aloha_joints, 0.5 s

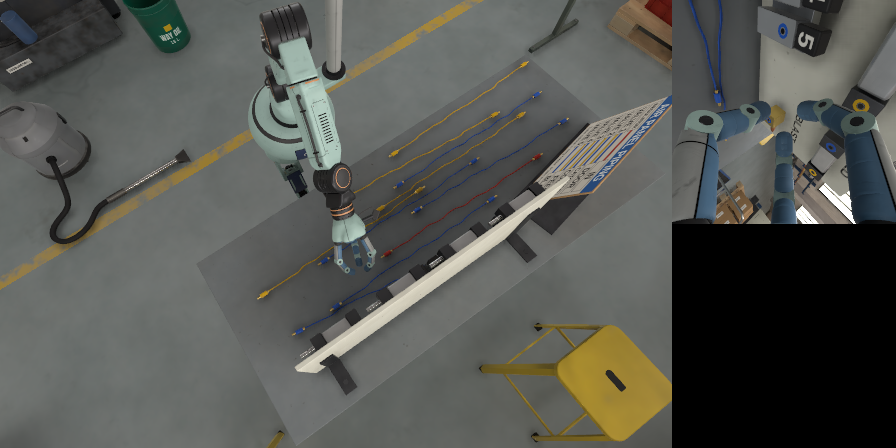R joints 14 13 110 56 0 -42, 596 -152 1052, 72 -20 -66, 58 -35 74, 29, tips 0 -23 146, 20 11 147, -20 11 147. Torso joints 243. Base. Camera 844 -285 2083, -35 13 -93, 54 84 -8
[0.238, 0.225, 1.914, 0.969, -0.003, -0.738, 0.21, 0.000, -0.023, 0.146, 0.020, 0.011, 0.147, -0.020, 0.011, 0.147, 0.243, 0.000, 0.000, 0.000]

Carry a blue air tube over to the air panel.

[0.230, 0.368, 1.934, 1.411, -0.542, -0.078, 0.21, 0.000, -0.023, 0.146, 0.020, 0.011, 0.147, -0.020, 0.011, 0.147, 0.243, 0.000, 0.000, 0.000]
